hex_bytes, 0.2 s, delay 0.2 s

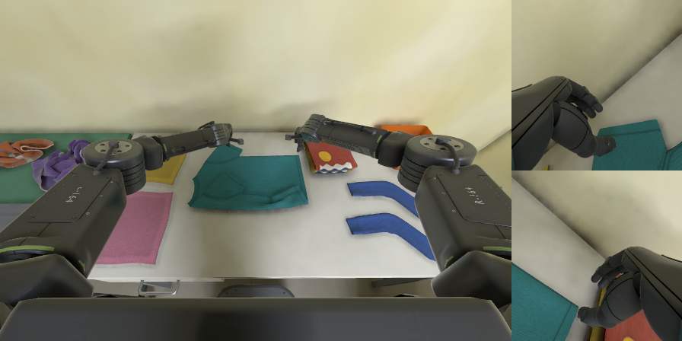R 172 577 537, 0 100 -1, 2 1 100, 36, tips 13 15 104, 17 64 105, 3 63 105, -11 63 102, -23 65 92. L -113 586 578, 1 98 21, -3 21 -98, 36, tips 13 -15 104, 18 -63 105, 4 -63 105, -10 -64 102, -24 -66 92. Base. Head 0 54. Camera 1428, 0 81 58, 100 0 0

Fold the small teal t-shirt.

8008007F78008008008DD8008008008008008008008008008008008008008008008018057F98008008008E7800800800800800800800800800800800800800800800800800800800800
